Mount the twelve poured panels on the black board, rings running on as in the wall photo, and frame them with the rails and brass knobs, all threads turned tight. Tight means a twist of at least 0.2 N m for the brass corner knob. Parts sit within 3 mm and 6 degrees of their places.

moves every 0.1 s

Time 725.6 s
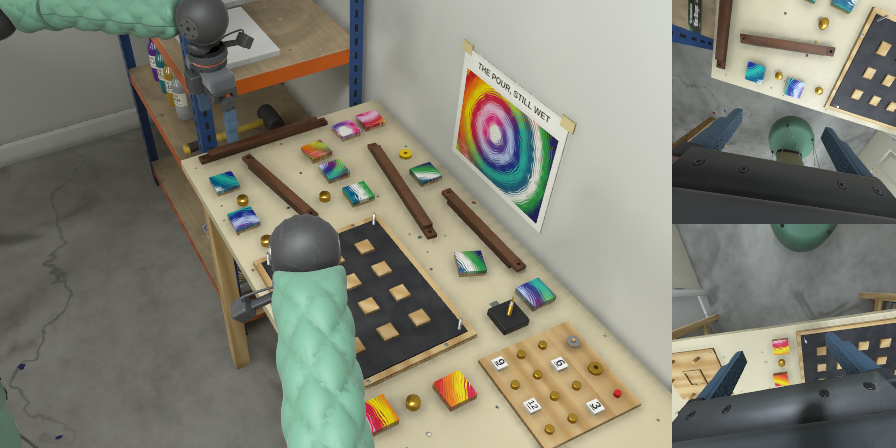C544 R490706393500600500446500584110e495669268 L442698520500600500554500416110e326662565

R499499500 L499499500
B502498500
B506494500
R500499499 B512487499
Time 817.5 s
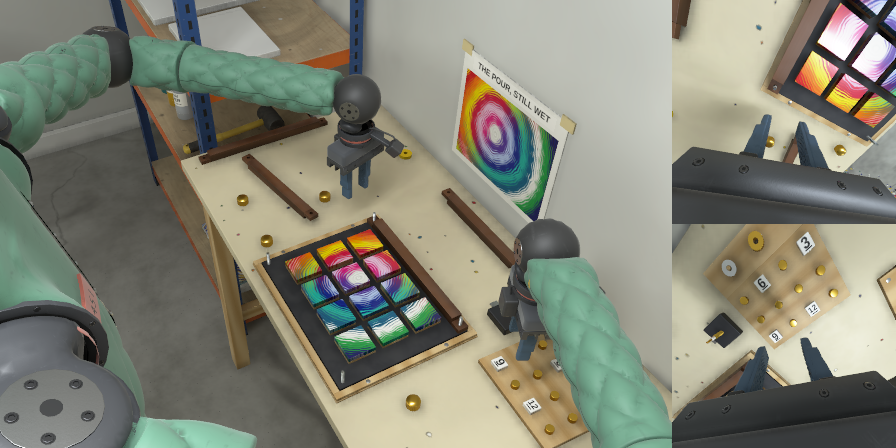C544 R573733422500600499495499400046e570662296 L505733515500600500432500427036e382675546

R505498562500528499500 L450499543500473500500e450484505
R505499563501528500500 L449499543500472500500e451482503
R506499562501528500500 L450498543500472500500e453481501
R506499562501528499500 L449498544500472500500e455480499
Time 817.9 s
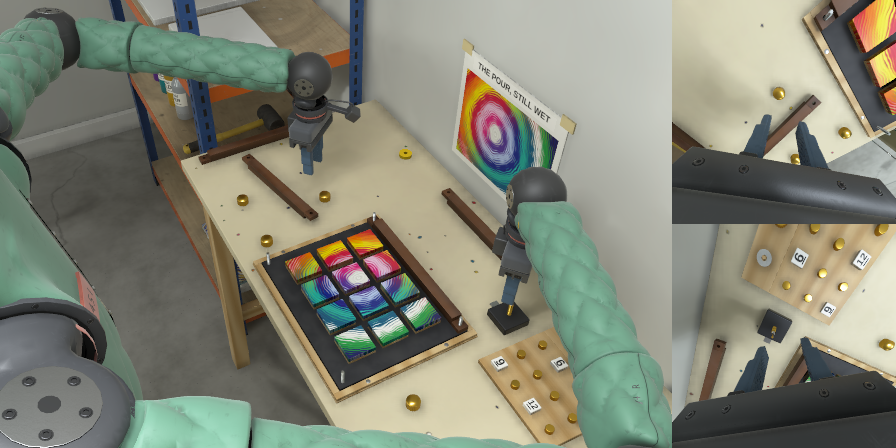C544 R575733449499600499455499411046e570666323 L483734534500600500467500406036e357666547

R505498563500528499500 L449497544500471500500e458478498
R505498563500527499500 L449498543500472500500
R505499562501525499500 L450498544500473500500
R505503559501521499500 L449498545500474500500
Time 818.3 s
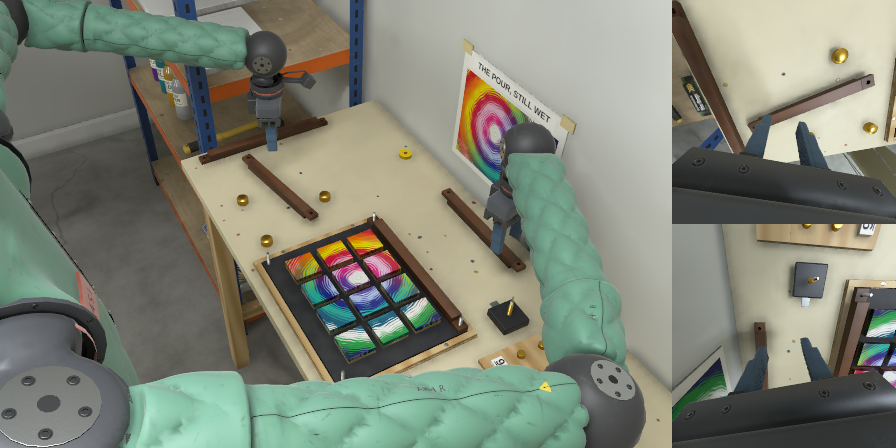C544 R577733478500600499423499436046e564668352 L461734555500600500509500400036e336654545

R505508549501516499500 L451498541500476500500
R504515535501512499500 L453500540500480501500
R503520520501509499500 L458504535500484500500
R503520507 L470512524500488500500
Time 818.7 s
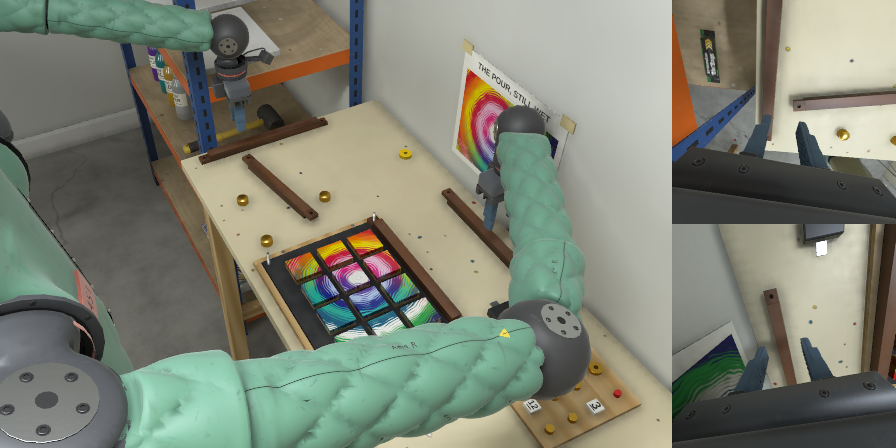C544 R578740495500600499412500452046e557670370 L441735572500600499539499408036e322644542

R501516500501501500500 L482518514501491500500
R501512498 L492520506
R500507499500500500500 L498516501
L499511499
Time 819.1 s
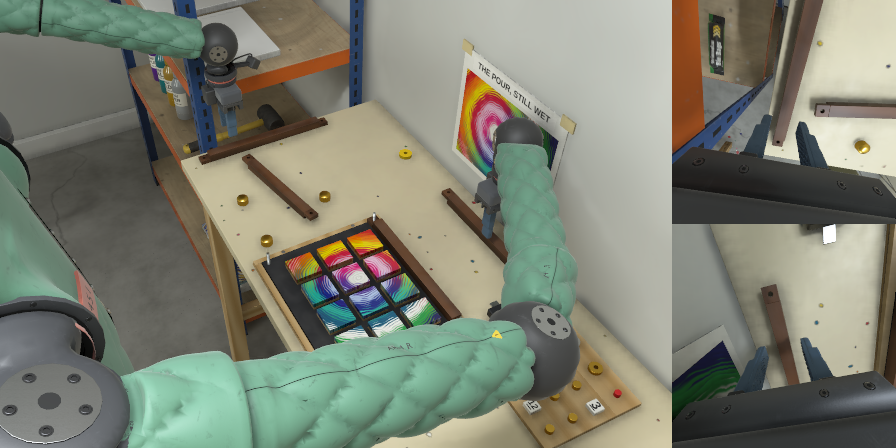C544 R579746495500600500412500453046e555673371 L436743576500600500546500411036e321644541

R499499498 L499506499
L500501499
hold
hold
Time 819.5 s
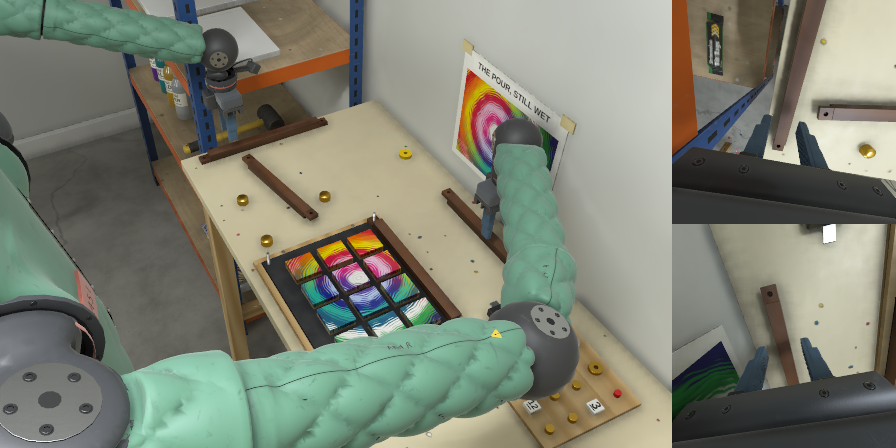C544 R578746495500600499412500453046e555673371 L436745576500600500546500411036e322645541

hold
hold
hold
R499498499 L500498498
hold
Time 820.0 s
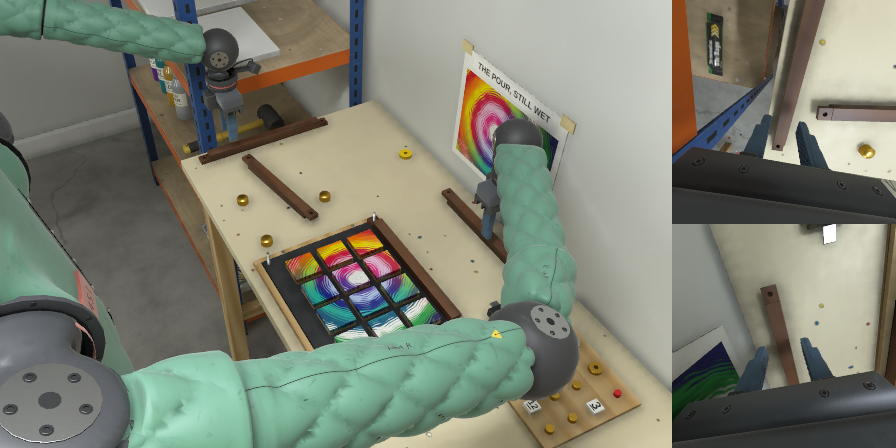C544 R579746495500600499412500453046e555673371 L436745576500600500546500411036e322645541

L500498498
L500498498
hold
hold
R500508498 L499507497500499500500
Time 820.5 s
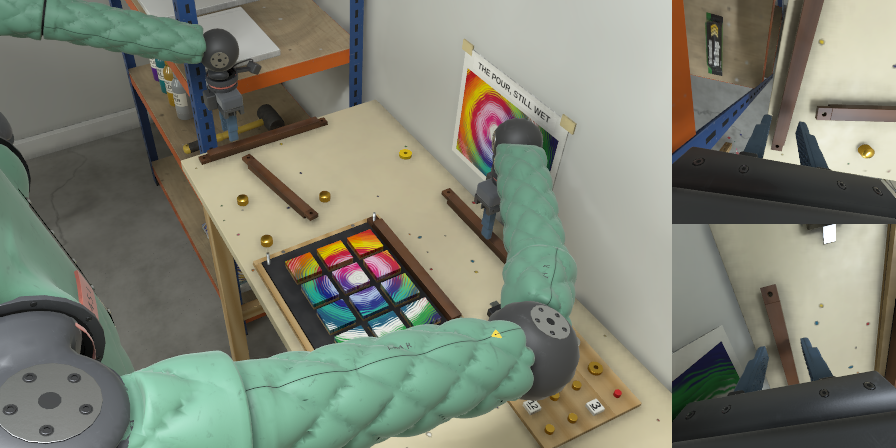C544 R579746495500600500412500453046e555673371 L437746576500600500546500411036e322645541

R500518497 L499517495
R499522497 L499521496500499500500
R499519498 L500520497
R500514499 L500515498
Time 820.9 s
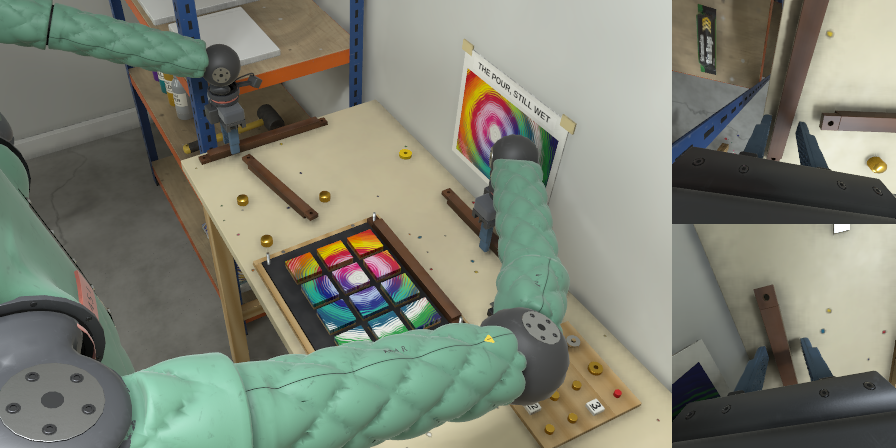C544 R579755495500600499412500453046e553677372 L437755575500600500547499412036e324649542

R500508499500500500460 L499509499500500500465
R499503498500500500460
R499500498501500500461
hold
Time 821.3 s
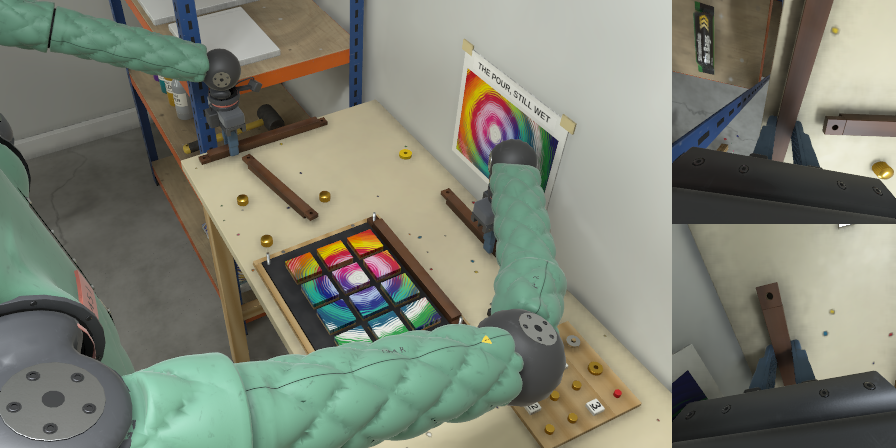C544 R578757495500600500412500453021e552678372 L436757575500600499547499412022e324650542

hold
R500499499500500500500
R500497499 L500497499
R500486498 L500487499
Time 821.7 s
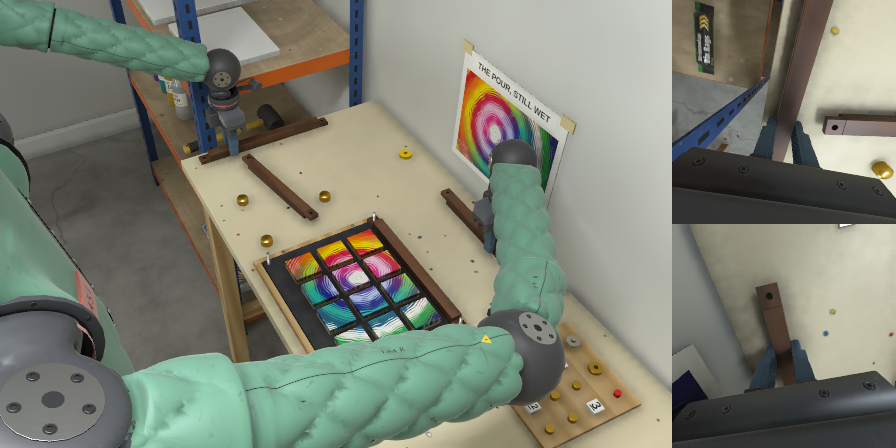C544 R579757495500600499412500453021e552678372 L436756575500600499547499412022e324650542

R500472498 L500475497501501500500
R499458498 L501462492501505500500
R498453498 L505456484500510500500
R499457499 L511458470500516500500
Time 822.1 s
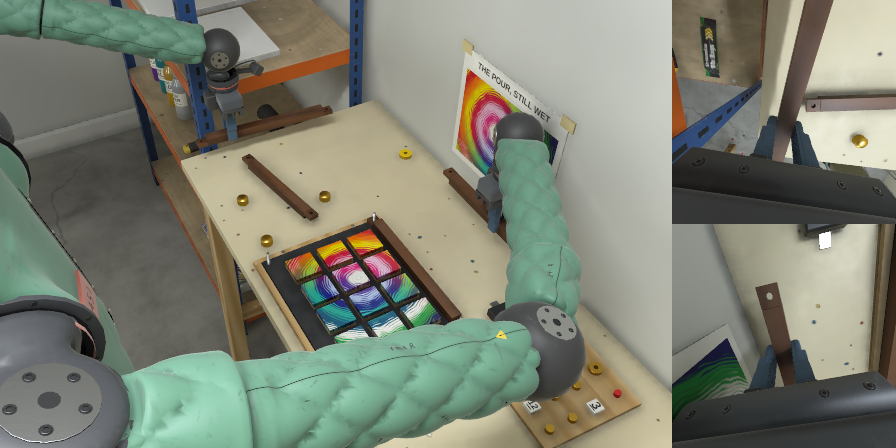C544 R579740494500600500412500453021e556672369 L438741570500600500537500407022e321644541

R500466499 L515465457500519500500
R500481499 L520478447500521500500e511507504
L522490442499523500500e518513506
L523497439499524500500
